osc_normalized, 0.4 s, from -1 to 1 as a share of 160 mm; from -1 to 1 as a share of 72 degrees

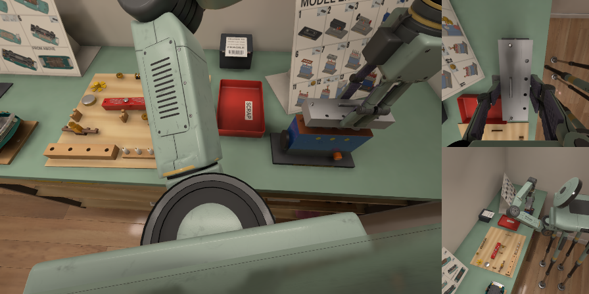R 415 -297 190, 0 0 -100, -98 19 0, 53. Base. Head -8 61. Camera 221 -10 450, 48 -7 -88, -15 -99 0

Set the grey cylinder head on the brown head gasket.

[0.002, -0.002, -0.159, 0.000, 0.000, 0.000, 0.27, 0.000, 0.000, 0.000, 0.000, 0.000]
